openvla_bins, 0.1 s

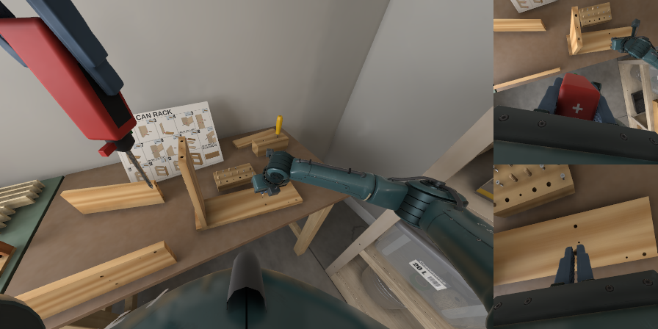R 65 95 614, -11 44 89, 96 -20 21, 6. L -166 -87 168, 4 52 85, 100 4 -7, 42. Base. Head 0 42. Camera 568, 0 -74 -67

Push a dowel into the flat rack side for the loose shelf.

131 135 128 128 128 128 1 128 128 128 128 128 128 74 128 128 128 128 128
